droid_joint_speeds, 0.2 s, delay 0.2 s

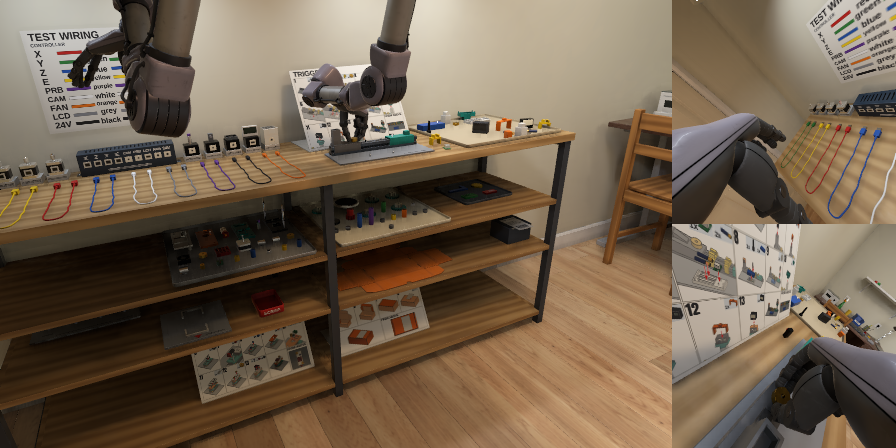R joints 11 -1 77 -37 -88 92, 458 -372 910, 0 0 -100, 0 -100 0, 19, tips 13 30 124, 22 62 125, 5 64 125, -11 40 61, -27 38 56. L joints 10 16 130 155 106 -144, 472 334 1141, 12 23 -97, -62 -74 -25, 96, tips 15 12 123, 26 -105 124, 5 -106 125, -16 -106 122, -40 -102 103. Torso joints 701. Base. Camera -724 543 1236, 75 -53 -39, -59 -81 -5

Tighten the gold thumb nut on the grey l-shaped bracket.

[0.27, 0.04, -0.36, 0.25, -0.39, 0.73, 0.96, 0.006, 0.004, 0.002, 0.000, 0.000, 0.000, 0.000, -0.006, -0.001, 0.000, 0.003, -0.005, 0.000, 0.002, -0.005, 0.00, 0.00, 0.00, 0.00, 0.00, 0.00, 0.00, 0.000, 0.000, 0.000, 0.000, 0.000, 0.000, 0.000, 0.000, 0.000, 0.000, 0.000, 0.000, 0.000, 0.000, 0.000, 0.000, 0.000, 0.000, 0.00]
